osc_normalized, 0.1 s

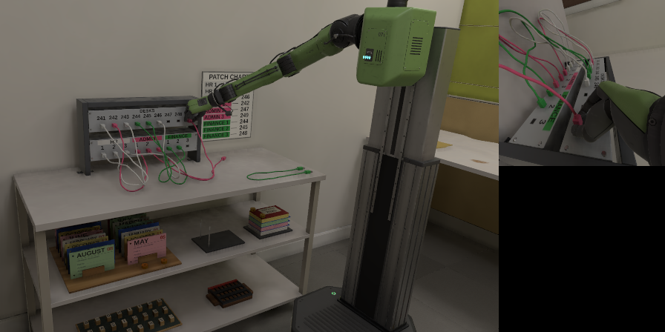R 362 -769 964, 2 -73 -69, 99 -6 9, 11, tips 19 28 124, 16 63 127, 7 45 64, -10 42 56. Base. Camera 1284 897 1352, -58 -76 -30, -80 59 7

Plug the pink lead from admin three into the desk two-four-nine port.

[0.000, 0.000, 0.000, 0.000, 0.000, 0.000, 0.69, -0.004, 0.013, -0.002, 0.001, -0.010, 0.000, 0.000, 0.004, 0.008, 0.000, 0.000, 0.000, 0.000, 0.000, 0.002]
